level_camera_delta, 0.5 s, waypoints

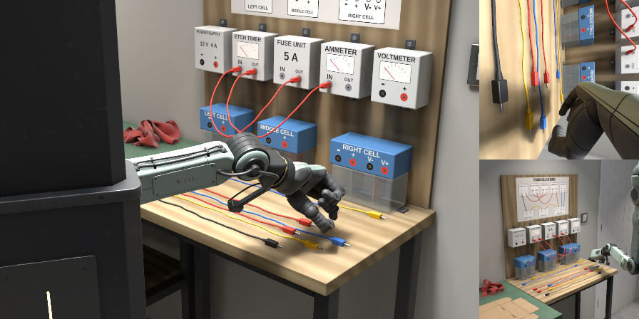R 195 545 1177, 69 70 -19, 29 -4 96, 12, tips 22 34 129, 23 78 131, 8 52 89, -13 48 79. Base. Camera 592, 0 33 94, 100 0 0

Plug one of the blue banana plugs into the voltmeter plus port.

R514543496500502499501t500500500i501500500m500500500r500500500 B500500500
